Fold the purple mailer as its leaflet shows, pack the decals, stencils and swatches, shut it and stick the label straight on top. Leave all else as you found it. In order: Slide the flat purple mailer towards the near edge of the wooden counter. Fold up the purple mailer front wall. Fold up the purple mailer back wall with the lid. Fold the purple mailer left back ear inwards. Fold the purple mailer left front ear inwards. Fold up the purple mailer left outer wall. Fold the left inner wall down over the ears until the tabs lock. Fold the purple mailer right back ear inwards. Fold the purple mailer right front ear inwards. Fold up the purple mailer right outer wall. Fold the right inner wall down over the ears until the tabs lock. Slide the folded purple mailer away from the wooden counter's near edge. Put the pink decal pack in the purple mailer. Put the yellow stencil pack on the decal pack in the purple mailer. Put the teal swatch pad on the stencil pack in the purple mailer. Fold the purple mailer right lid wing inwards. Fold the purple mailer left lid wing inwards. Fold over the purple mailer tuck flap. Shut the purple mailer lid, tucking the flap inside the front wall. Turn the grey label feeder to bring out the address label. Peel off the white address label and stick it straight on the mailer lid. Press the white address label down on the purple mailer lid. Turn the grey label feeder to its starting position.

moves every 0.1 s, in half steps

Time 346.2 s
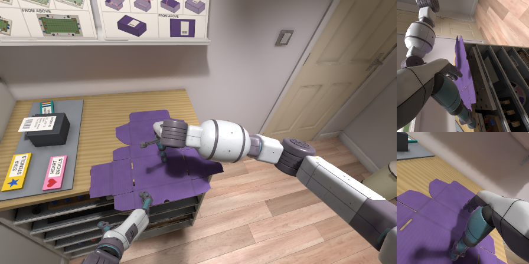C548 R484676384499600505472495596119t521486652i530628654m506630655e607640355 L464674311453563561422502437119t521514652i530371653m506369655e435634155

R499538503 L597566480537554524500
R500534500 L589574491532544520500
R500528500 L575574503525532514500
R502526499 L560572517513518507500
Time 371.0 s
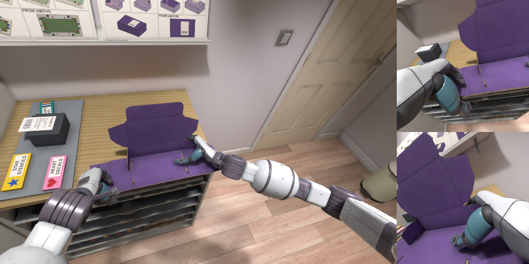C548 R503680381412548497484476596074t529513653i530605654m506610655e665673328 L449676330527595517551501414058t521481653i530403654m506403654e428634183

L505512538503496487500e503514528
L487506547498496492500
L485500550496494493500
L492496551497494490500
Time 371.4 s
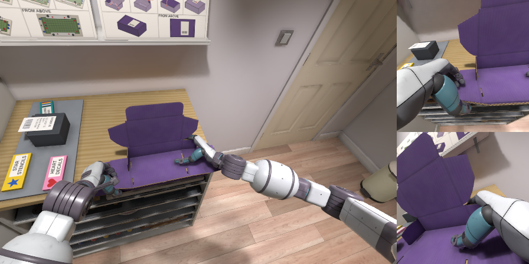C548 R503680381412548497484476596074t529513653i530605654m506610655e665673328 L449677338534592518554496416059t521482653i530403654m506403654e429637191

L503494550498496487500
L516496546501500484500
L527498540504504485500
L534502532506506486500
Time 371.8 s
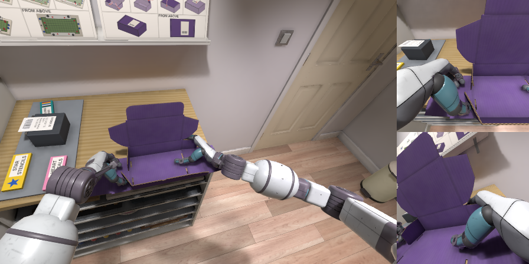C548 R503680381412548497484477596074t529513653i530605654m506610655e665674328 L452675348544588518553491415059t520482653i530403654m506403654e430641201

L540504522507506487500t502499500
L545506513506506490500
L548508507505506493500
L545512500504504496500t502500500
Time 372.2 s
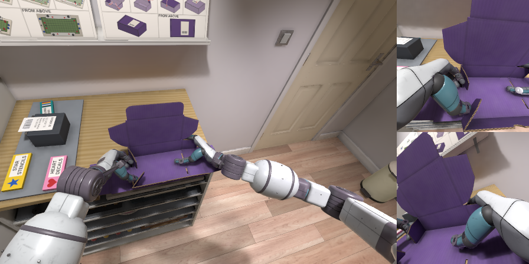C548 R503680381412548497484476596074t529513653i530605654m506610655e665674328 L463675351552583520547491412058t521480653i530403654m506403654e432645203

L537514493
L524512490
L509506496499500498500
L493502504t501502500e496492500
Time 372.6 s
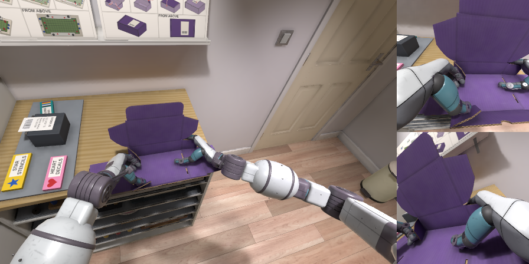C548 R503680381412548497484476596074t529513653i530605654m506610655e665674328 L468677349553583520547492412057t522480653i530403654m506403654e433646201

L475498513
L464494513
L462494510499498503500t499501500
L462496505496496506500
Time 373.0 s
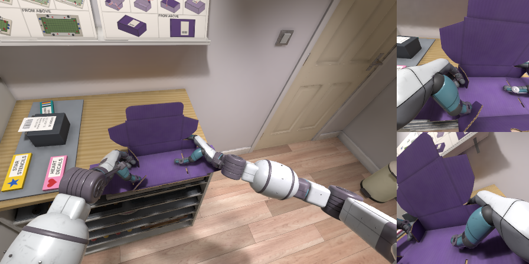C548 R503680381412548497484476596074t529513653i530605654m506610655e665674328 L463676351553583520547491412058t523481653i530403654m506403654e432644202

L464500500495496507500t499501501
L464500496495494507500
L467502492495494507500t499500500
L468504489495496507500
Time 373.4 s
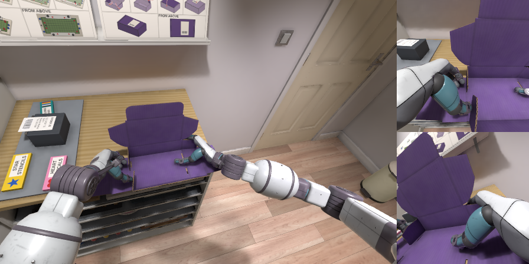C548 R503680381412548497484476596074t529513653i530605654m506610655e665674328 L456675350547586519551491414059t522482654i530403654m506403654e431642202

L469504487495496507500
L476504487496496506500
L488504495
hold
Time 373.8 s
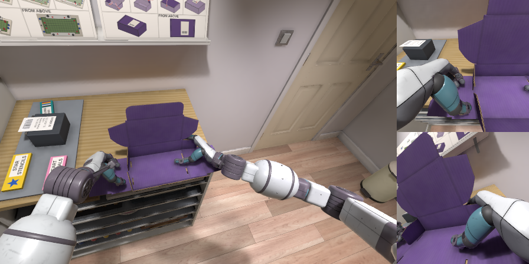C548 R503680381412548497484476596074t529513653i530605654m506610655e665674328 L450675347543589518554491416059t521482653i530403654m506403654e430640200

hold
hold
R496524497507500505500 L487500487521496505500t500502500i500498500m500498500
R496522496515500508500 L479498470541492511500t500505500i500495500m500494500e502496401
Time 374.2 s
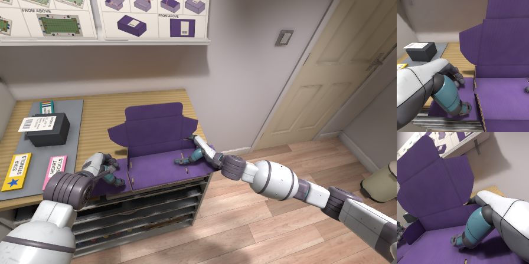C548 R503680381412547499484473595074t530513653i530605654m506610655e665675327 L448675345540588528556501417061t521483653i530402654m506401654e430640196

L487502460543490510500t500508500i500492500m500491500e504492393
R495522498 L501508462539488507500t500510500i500490500m500490500e514506408
L510516466535486503500t500509500i500492500m500492500
L518522469530486501500
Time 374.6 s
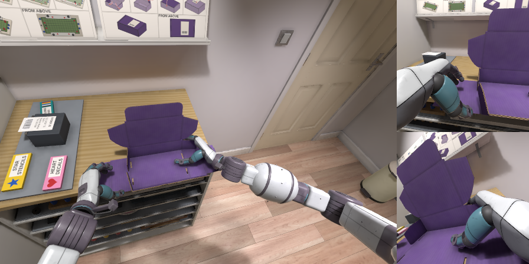C548 R503680381411545499484470594073t530514653i530605654m506610655e665677325 L448675339532579552562524425081t521492653i530391654m506391654e433642176

L523520470527486500500
L523522470526486498500
L523522470526486498500
L523524470526486498500e596604450
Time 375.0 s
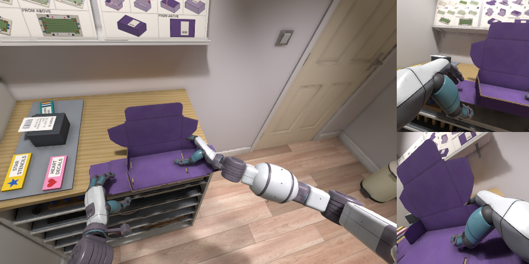C548 R503680381411545499484470594073t530514653i530605654m506610655e665677325 L453679332526565571570538440085t521495653i530390654m506389654e446658164

L523524470528484497500e615612453
L523524470529484499500
L521524471527484500500
L520524472526484498500
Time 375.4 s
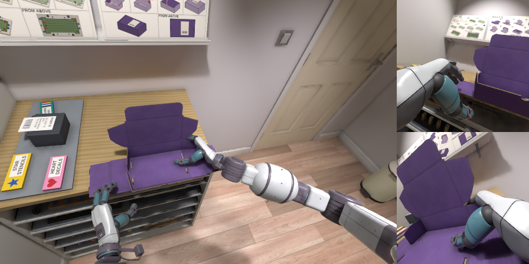C548 R503680381411545499484470594073t530514653i530605654m506610655e665677325 L457682325517550585576548457085t521495653i530390654m506389654e473681155

L520524472526484498500
L514534479525484496500
L509546491527486496500
L505552497526488494500
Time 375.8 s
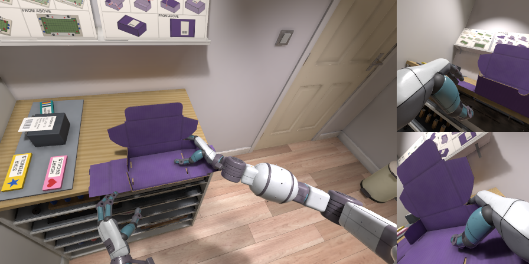C548 R503680381411545499484470594073t530514653i530605654m506610655e665677325 L460689322509532594581552475085t521495653i530390654m506389654e509699157

L506564504521490494500
L508578512514494497500
L501564533506496499500
L487532558502498499500
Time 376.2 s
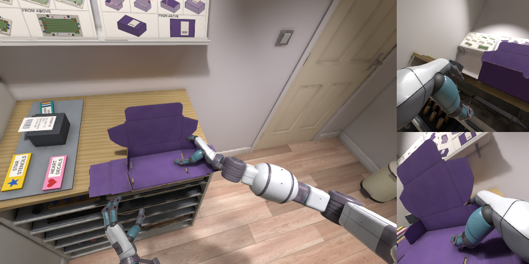C548 R503680381411545500484470594073t530514653i530605654m506610655e665677325 L460701326505523597583553483085t521495653i530390654m506389654e533707169

L479494553
L481466525497500499500
L487450502492502497500
L494444496486506498500i500499500
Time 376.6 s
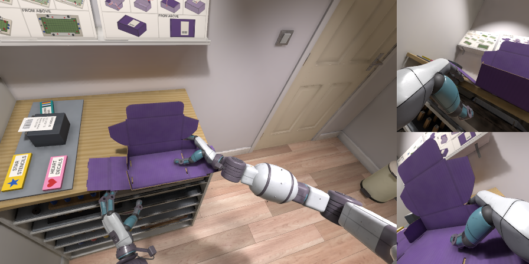C548 R503680381411545500485470594073t532514653i530605654m506610655e665677324 L457694331507526596584551480085t521495653i530391655m506389654e525707173

L496448497480506505500i500498500e377464447
L492456497477506516500
L490460498475506521500
L490462498474506524500i501498500
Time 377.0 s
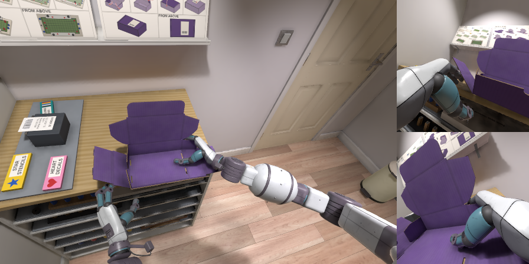C548 R503680381410544500485470594073t532514653i530605654m506610655e665678324 L456684330506543590576556468086t521495653i529390655m506389654e498698163

L493464499475506526500i501498500
L498464501475504526500i501498500
L501466502473502527500i501498500
L502464504474500529500
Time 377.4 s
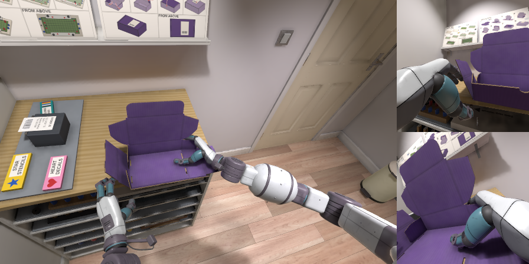C548 R503680381410545500485470594073t532514653i530605654m506610655e664678324 L456677329497560580564563455086t521495653i530389655m506389654e474685161

L504464504476500528500
L509466504476500528500e426446521
L513468507476498528500e435454530
L519468511476496528500
